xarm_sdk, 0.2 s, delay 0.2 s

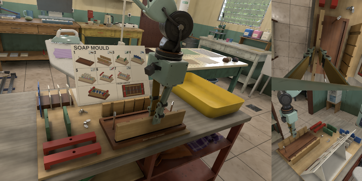R 923 -361 108, 0 0 -100, -1 100 0, 15. Camera 562 -785 484, 46 77 -45, 88 -46 13
arm.set_servo_cartesian([923.1, -360.7, 108.3, -179.9, -0.2, -179.3])
arm.set_gripper_position(74)

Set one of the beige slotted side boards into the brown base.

arm.set_servo_cartesian([923.0, -361.0, 101.3, -179.9, -0.3, -179.8])
arm.set_gripper_position(43)
